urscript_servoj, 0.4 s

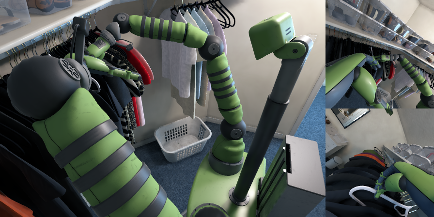R joints -19 19 4 66 32 58 -89, 652 -12 1529, 49 36 -80, -6 92 38, 1, tips 14 33 146, 23 48 144, 6 51 144. L joints -65 -17 -28 73 5 76 40, 362 165 1701, -17 -83 -53, -98 19 2, 118, tips 15 27 141, 23 -110 144, 6 -110 144. Torso joints 573. Camera 77 513 1948, 32 -68 -66, -92 -38 -5
servoj([-0.3288, 0.3399, 0.0766, 1.1604, 0.5506, 1.0094, -1.5450]) # right
rq_move(252) # right
set_thumb([0.014, 0.033, 0.146]) # right
set_index([0.023, 0.048, 0.144]) # right
set_middle([0.006, 0.051, 0.144]) # right
servoj([-1.1388, -0.3016, -0.4906, 1.2821, 0.0795, 1.3229, 0.7039]) # left
rq_move(0) # left
set_thumb([0.015, 0.027, 0.141]) # left
set_index([0.023, -0.110, 0.144]) # left
set_middle([0.006, -0.110, 0.144]) # left
set_torso([0.573])

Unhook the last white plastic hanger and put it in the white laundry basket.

servoj([-0.3439, 0.2375, 0.0869, 1.3062, 0.5505, 0.9550, -1.5401]) # right
rq_move(255) # right
set_thumb([0.016, 0.056, 0.143]) # right
set_index([0.020, 0.035, 0.138]) # right
set_middle([0.006, 0.042, 0.140]) # right
servoj([-1.1382, -0.3030, -0.4881, 1.2831, 0.0779, 1.3228, 0.7054]) # left
